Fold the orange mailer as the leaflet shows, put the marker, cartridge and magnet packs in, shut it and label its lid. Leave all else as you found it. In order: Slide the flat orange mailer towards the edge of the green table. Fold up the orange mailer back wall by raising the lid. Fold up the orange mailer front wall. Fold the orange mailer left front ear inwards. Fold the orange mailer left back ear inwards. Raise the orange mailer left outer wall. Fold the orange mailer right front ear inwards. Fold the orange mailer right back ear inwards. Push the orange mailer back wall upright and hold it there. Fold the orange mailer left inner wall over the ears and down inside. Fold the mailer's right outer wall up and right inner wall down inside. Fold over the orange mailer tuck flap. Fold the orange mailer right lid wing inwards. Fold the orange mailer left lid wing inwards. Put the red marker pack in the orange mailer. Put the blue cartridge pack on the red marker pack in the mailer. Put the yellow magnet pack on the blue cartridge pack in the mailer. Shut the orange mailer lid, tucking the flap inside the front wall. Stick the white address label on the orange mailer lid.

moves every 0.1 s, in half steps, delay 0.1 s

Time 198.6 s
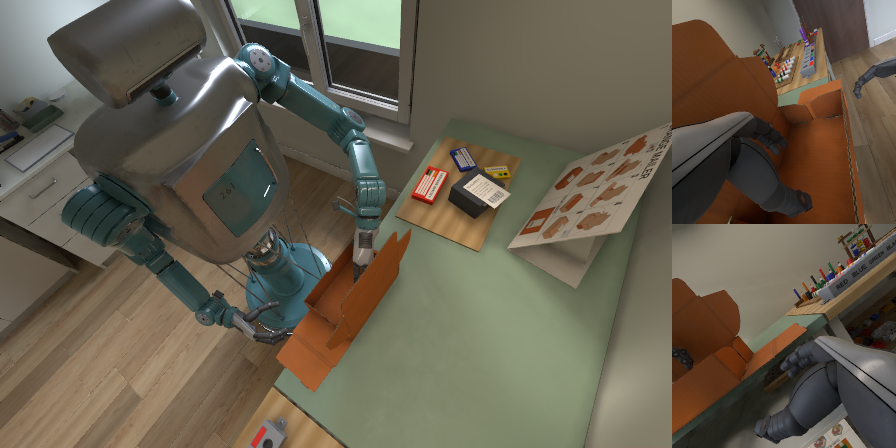C558 R424726308591517537538499407073t515503624i521591625m504591625e340667346 L487700334482598495500506600067t515495624i521412626m504412625e484658430

R547506466 L496590498
R530498477 L499564498
R510498490 L500534500
L498528504
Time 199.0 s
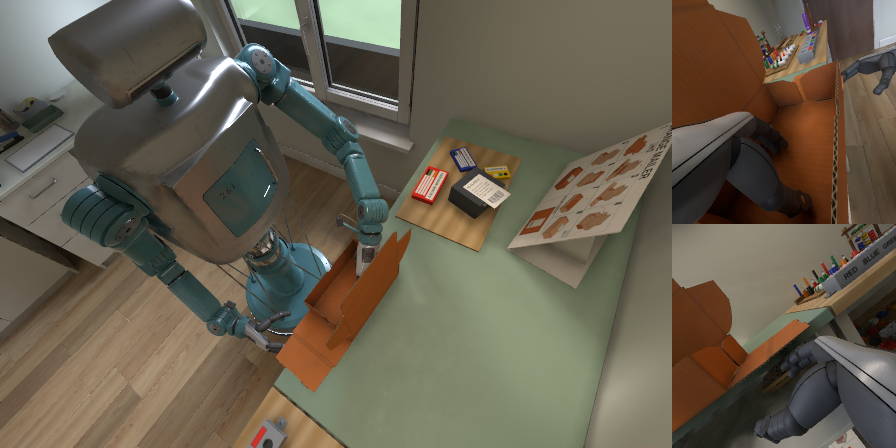C558 R433729302591517537538499407073t515503624i521591625m504591625e346672340 L486716332477597495496504600069t515497624i521412626m504412625e479662427

L499536506500500500500t499496501
L497544507m500498501
L497550509t498493501
Lt497491501
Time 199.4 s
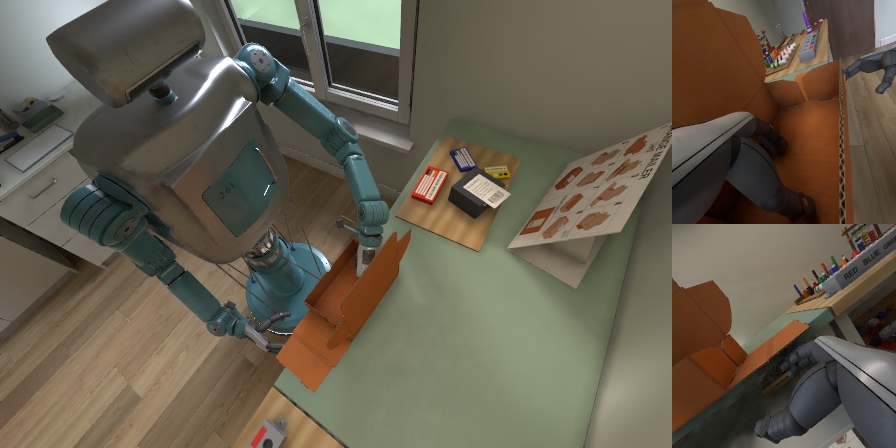C558 R432729302591517537538499407073t515503624i521591625m504591625e346672340 L486716332477597496496504600071t517500624i521412626m505415624e479662426

Lt498492501i500501500m499497501
R503502498 L503502498500500500500t498489501i500504500m499499501
Lt498487501i500505500m499500501
hold
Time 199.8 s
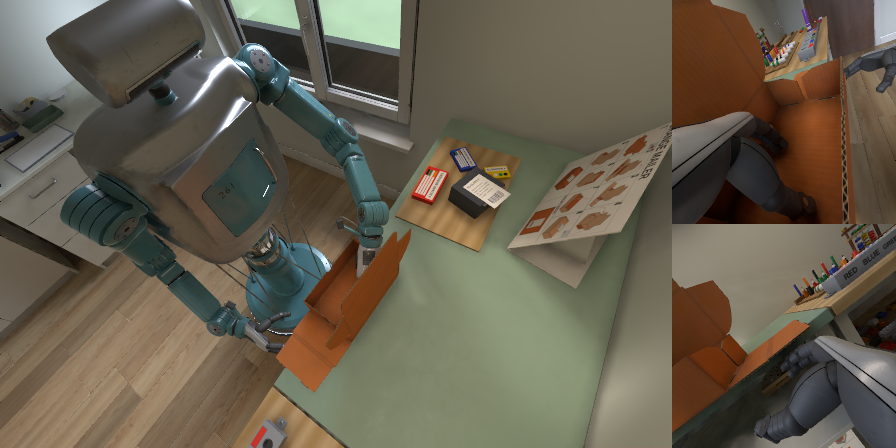C558 R432729302591518537538500407073t515503624i521591625m504591625e346672340 L486716332478597498496501600068t517497625i521413626m506414624e480661425

Lt500493500i500503500
Lt500493500
L500508500t500497500i500499500m499499501
L500512500t500499500i500497500
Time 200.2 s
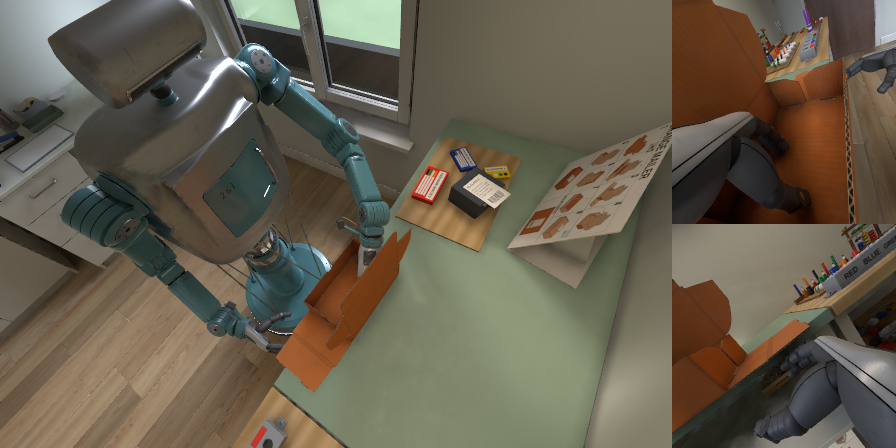C558 R433729301591518537538500407073t515503624i521591625m504591625e346672340 L487716331477597497496503600059t515491625i521418626m505415625e480662425

L498516501i500496500m499498501
L499520503t500500499
L499522503i500498500
Lt499500500m500496500
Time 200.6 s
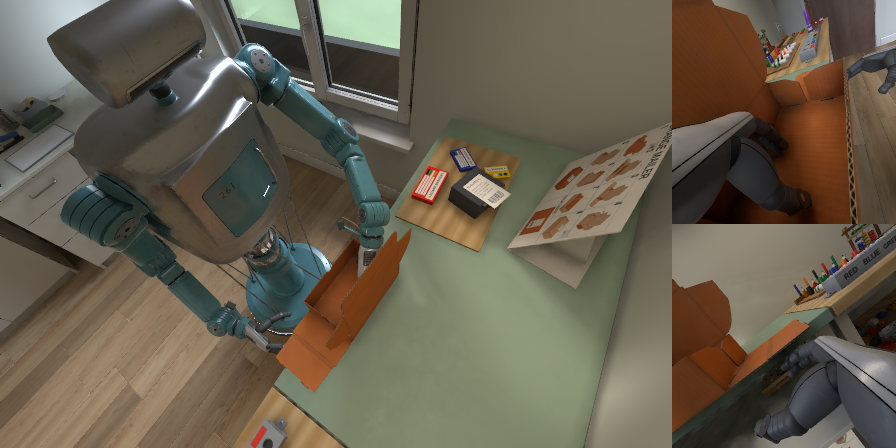C558 R433729301591518537538499407073t515503624i521591625m504591625e346672340 L487716330478597496496503600062t516493624i521414626m505417625e480662425

L499522506t500499501i500499500
Lt500499501
Li500499500
R502498499 Lt499500500
R498480494496498501500 L497524507
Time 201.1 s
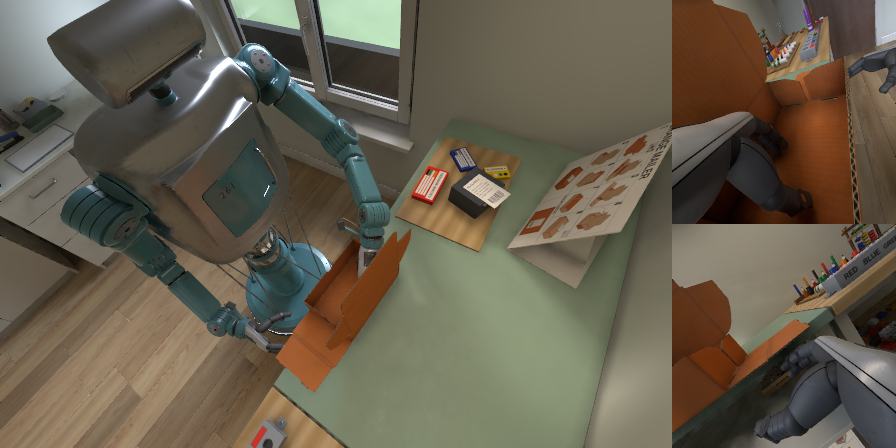C558 R433729301591518537538500407073t515503624i521591625m504591625e346672340 L487716330478597496496503600064t516494624i521413626m505415624e480661424

R495460489491494501500 L497528507
R494448485485488503500
R495444482478484503500
R498446482473482504500
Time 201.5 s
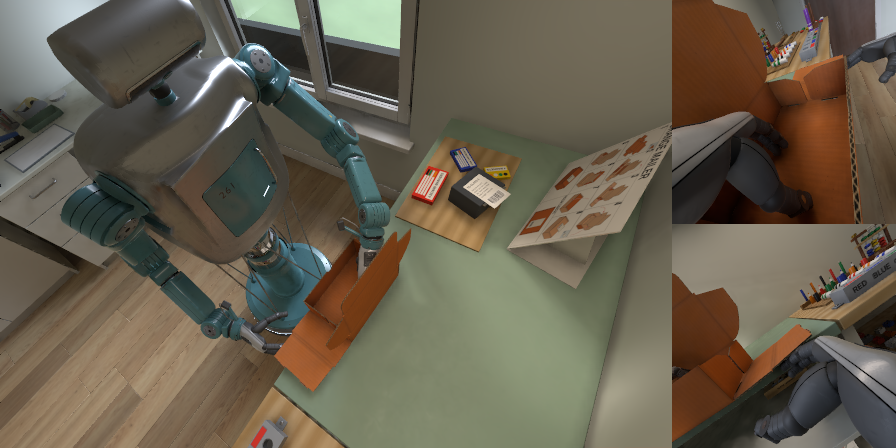C558 R432722300589521540542494409073t515503624i521591626m504591625e340670339 L487716330478597496496503600065t516494624i521413626m505416624e480661424

R500448486469482504500
R503450491466480504500e467482462
R505452494466480504500e470482460
R511456498468480503500i501501500e476484461
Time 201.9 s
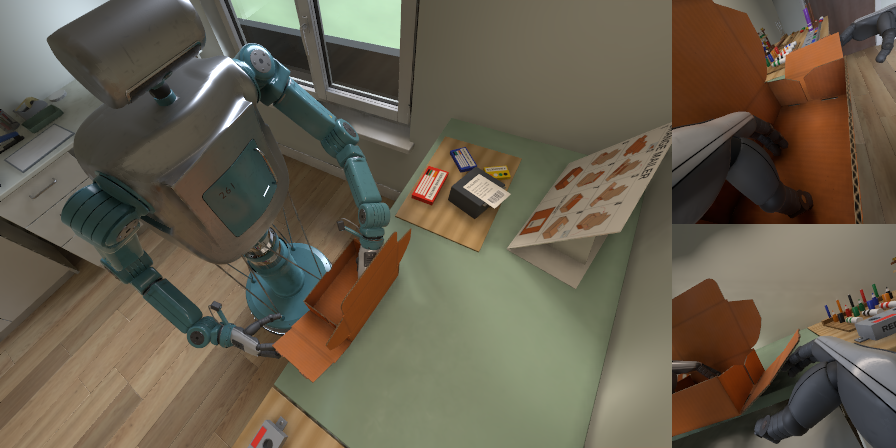C558 R431712297582533546554477419072t515503624i520590626m504591625e332666332 L487716330478597497496503600065t516495624i521413626m505416624e480661424

R511460502466480504500
R514460507466478504500
R518462509466478504500
R520466511468480503500
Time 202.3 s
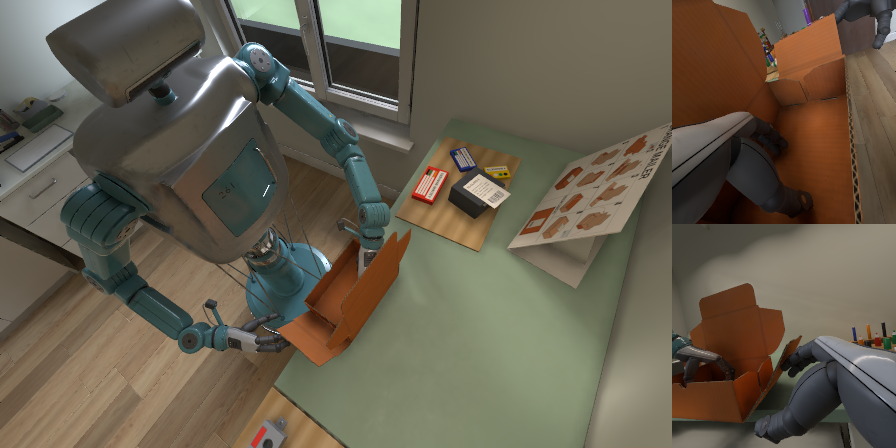C558 R432703298574547548566461436073t515503624i521590626m504591625e327662324 L487716330478597497496503600065t516495624i521413626m505416624e479661424

R521468513469480504500i501501499
R523472513467480505500
R526476514466480504500
R529480514466480504500i501501500
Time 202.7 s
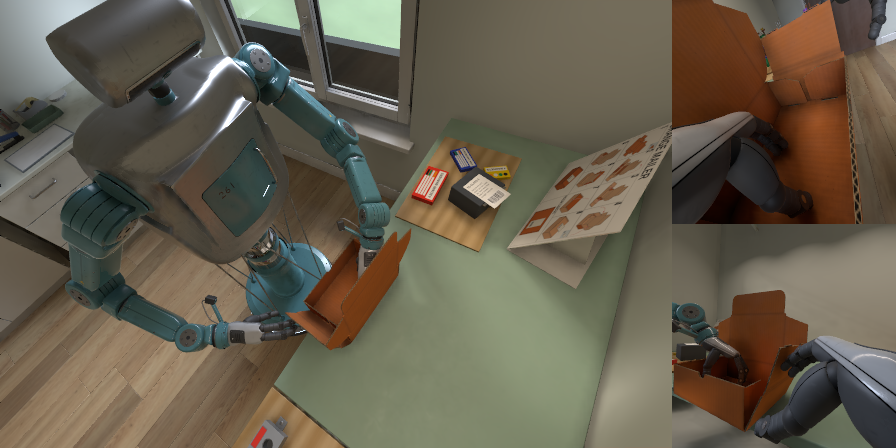C558 R436697300565561545576450458073t515503624i521590625m504591625e325659313 L487716330478597497496503600065t516495624i521413626m505416624e479661424

R530482516466478504500e510478416
R532486515469478504500
R533490514469480504500
R533492514467480505500i500501501e539470408
